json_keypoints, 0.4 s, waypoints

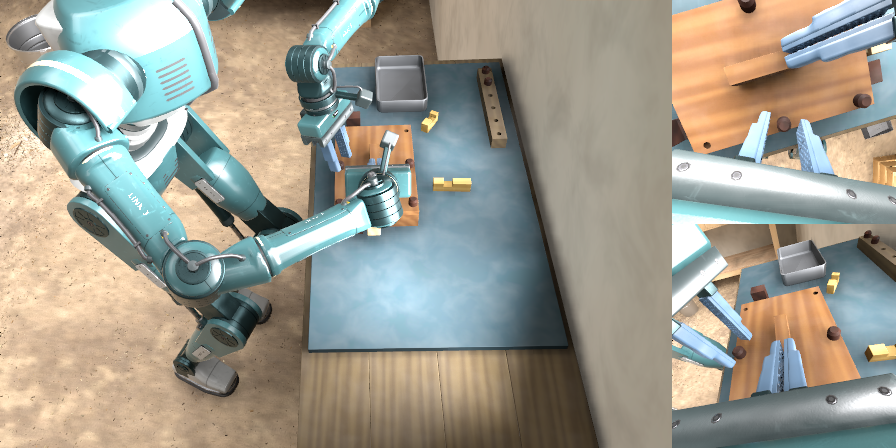R 453 25 891, -30 82 -48, 94 34 0, 3. L 378 33 879, 25 -4 -97, -16 -99 0, 32. Base. Camera 714 -782 1756, -25 58 -77, 94 34 -5
{"right": {"points": [489.0, -74.2, 949.2, 442.4, 20.7, 891.4, 463.9, 28.6, 891.4]}, "left": {"points": [347.9, 37.9, 995.4, 373.7, 7.2, 879.3, 382.0, 58.9, 879.3]}, "base": [0.0, 0.0, 0.000]}

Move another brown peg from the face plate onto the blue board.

{"right": {"points": [488.4, -73.6, 940.0, 440.0, 19.1, 879.8, 464.8, 28.2, 879.5]}, "left": {"points": [348.7, 37.5, 984.5, 376.6, 19.1, 868.4, 381.0, 46.1, 868.4]}, "base": [0.0, -0.1, 0.000]}
